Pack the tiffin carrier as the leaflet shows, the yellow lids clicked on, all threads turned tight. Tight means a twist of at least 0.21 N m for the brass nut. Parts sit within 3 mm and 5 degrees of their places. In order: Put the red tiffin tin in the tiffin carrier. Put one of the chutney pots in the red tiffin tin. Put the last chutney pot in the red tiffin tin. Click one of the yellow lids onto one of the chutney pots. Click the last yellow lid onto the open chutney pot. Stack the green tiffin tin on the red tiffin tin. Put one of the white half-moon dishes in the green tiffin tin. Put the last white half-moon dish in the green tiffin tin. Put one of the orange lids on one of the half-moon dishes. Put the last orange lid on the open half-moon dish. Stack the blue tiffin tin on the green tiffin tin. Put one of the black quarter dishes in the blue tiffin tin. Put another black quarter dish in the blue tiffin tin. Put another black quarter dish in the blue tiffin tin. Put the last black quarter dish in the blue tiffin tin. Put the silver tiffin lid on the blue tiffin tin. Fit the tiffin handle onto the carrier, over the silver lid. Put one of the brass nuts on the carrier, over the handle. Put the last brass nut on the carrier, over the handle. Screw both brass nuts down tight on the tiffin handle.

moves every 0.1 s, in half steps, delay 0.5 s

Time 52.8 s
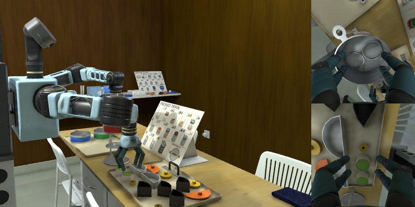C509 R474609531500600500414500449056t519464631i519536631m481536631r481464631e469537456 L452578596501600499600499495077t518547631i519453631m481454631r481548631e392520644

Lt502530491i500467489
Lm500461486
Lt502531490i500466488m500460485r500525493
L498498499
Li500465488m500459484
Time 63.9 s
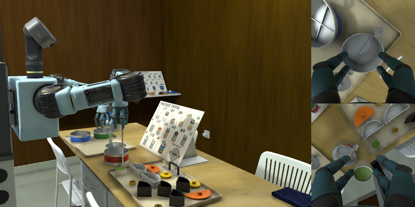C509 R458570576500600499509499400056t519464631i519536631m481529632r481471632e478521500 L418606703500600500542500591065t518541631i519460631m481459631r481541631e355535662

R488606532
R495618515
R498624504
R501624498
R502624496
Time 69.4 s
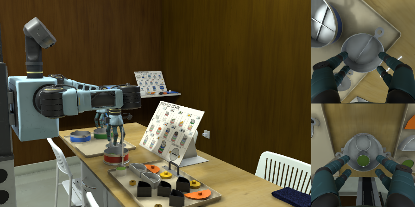C509 R451592594499600500550501413057t519463631i519536631m481537631r481463631e474533521 L418606703500600500542500591065t518541631i519460631m481459631r481541631e355535662

R516502396
R519548377
R519568373498500499500
R517576372
R516578374498498499500
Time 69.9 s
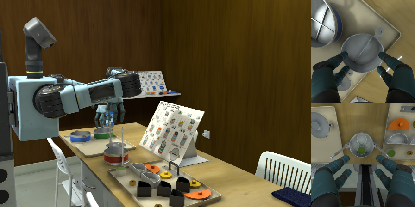C509 R452569589499600500550501414057t519463631i519536631m481537631r481463631e474521515 L418606703500600500542500591065t518541631i519460631m481459631r481541631e355535662

R516584378498498499500
R515590389
R510602418e488540425
R504608451e494540459
R500600478e497534487
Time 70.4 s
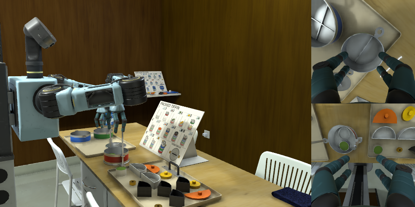C509 R456583562500600501551501414057t519463631i519536631m481537631r481463631e480528491 L418606703500600500542500591065t518541631i519460631m481459631r481541631e355535662

R498582490
R498550495
R497524496
hold
hold
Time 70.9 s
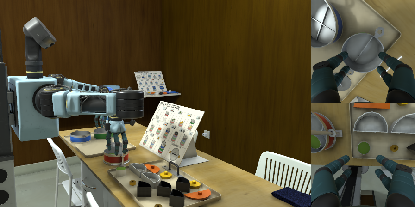C509 R458602549500600500551500414057t519463631i519536631m481537631r481463631e478537476 L418606703500600500542500591065t518541631i519460631m481459631r481541631e356535662

hold
R500524500 L499498497
R499546502
R499564502
R498562499
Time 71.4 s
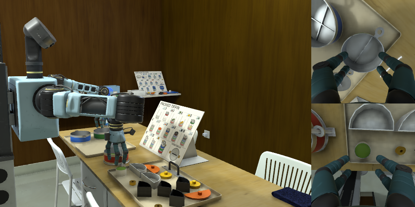C509 R458609549500600500551500414057t519463631i519536631m481537631r481463631e478539476 L418606703500600500542500591065t518541631i519460631m481459631r481541631e355535662

R499544497
R499522497
hold
hold
hold
Rt500509501i500492501
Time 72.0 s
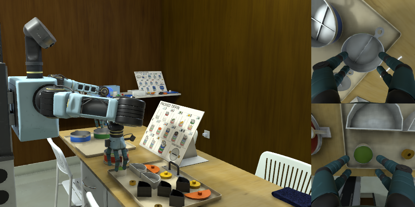C509 R458619549500600499551500414057t519463631i519536631m481537631r481463631e478544478 L418606703500600500542500591065t518541631i519460631m481459631r481541631e355535662

Ri500491501
Rt500507500i500492500
Ri500494500
Rt500504499i500491499
Rt500505499i500488498
Rt500507498i500486497
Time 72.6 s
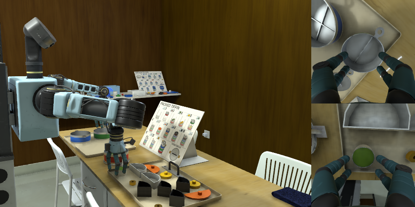C509 R458620549500600500551500414046t519469632i519531631m481537631r481463631e478544478 L418606703500600500542500591065t518541631i519460631m481459631r481541631e355535662

Rt500508498i500486497
Rt500510498i500485497
Rt500511498i500485496
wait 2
R499478497
R499452497
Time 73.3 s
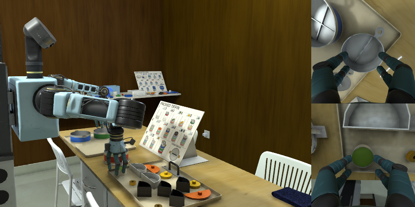C509 R458620549500600500551500414042t519471631i519529632m481537631r481463631e478544478 L418606703500600500542500591065t518541631i519460631m481459631r481541631e355535662

R498420499
R498398499
R498384499
R499378497e497446492
R498376499
R498376504
R497378514
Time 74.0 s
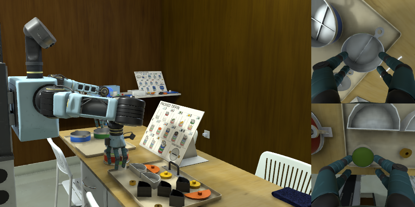C509 R458607549500600500551500414042t519471631i519529632m481537631r481463631e478540476 L418606703500600500542500591065t518541631i519460631m481459631r481541631e355535662

R496380527
R493388550
R491400572
R489420597498500499500e500452612
R488440619e493456626
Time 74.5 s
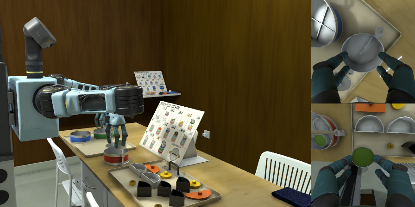C509 R458584550500600500551500414042t519471631i519529632m481537631r481463631e477530476 L418606703500600500542500591065t518541631i519460631m481459631r481541631e355535662

R486466631
R484492635501502498500
R486524627
R487554612
R490582587
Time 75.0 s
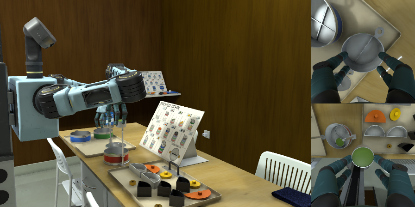C509 R457564568500600499551499414042t519471631i519529632m481537631r481463631e478520493 L418606703500600500542500591065t518541631i519460631m481459631r481541631e355535662

R494602562
R496614534
R499620515
R500624504
R498626499
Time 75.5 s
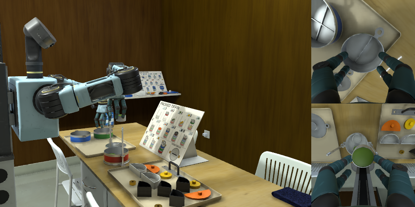C509 R454570591500600498551498414042t519471631i519529632m481537631r481463631e473520518 L418606703500600500542500591065t518541631i519460631m481459631r481541631e355535662

R499626497
R499620497501500498500
R500604496
R498580495
R497550496
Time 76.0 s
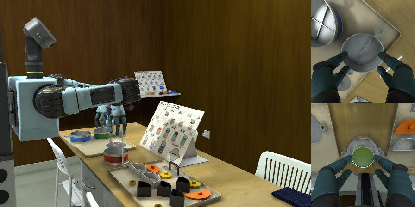C509 R454597596500600499551499414042t519471631i519529632m481537631r481463631e473532523 L418606703500600500542500591065t518541631i519460631m481459631r481541631e355535662

hold
R499508497
hold
hold
hold
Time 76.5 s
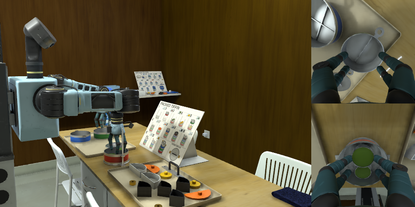C509 R454615596501600498551498414042t519471631i519529632m481537631r481463631e472541525 L418606703500600500542500591065t518541631i519460631m481459631r481541631e355535662

R500504496
R500508496502500501500
R500514496
R499514497
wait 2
R499500497
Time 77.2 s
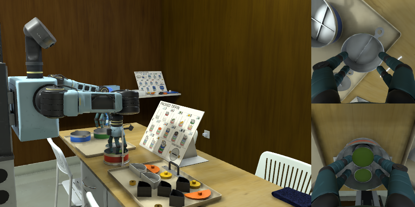C509 R454616596501600499551498414042t519471631i519529632m481537631r481463631e472542525 L418606703500600500542500591065t518541631i519460631m481459631r481541631e355535662

hold
hold
Rt500490500i500510500m500499500r500501500
Rt500485500i500515500
Rt500481499i500516500
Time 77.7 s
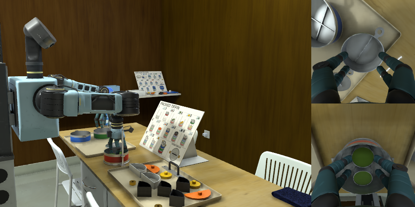C509 R454618596501600499551499414042t519471631i519529632m481537631r481463631e472543524 L418606703500600500542500591065t518541631i519460631m481459631r481541631e355535662

Rt500495500i500506500
Rt500500499i500504499
Rt500505500
Rt500509500i500502499
Rt500510500i500500499
Rt500504500i500498500
Rt500498500i500496501
Rt500495501i500495502
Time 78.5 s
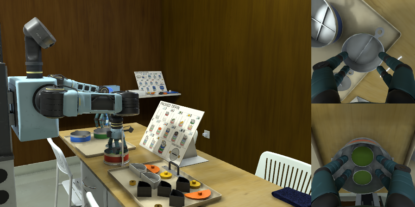C509 R454618596501600499551499414059t519461631i519537631m481536631r481464631e472543524 L418606703500600500542500591065t518541631i519460631m481459631r481541631e355535662

Rt500496500i500498501
Ri500501500
Rt500499500
R499488497i500501499m500498500r500501500
R499468497
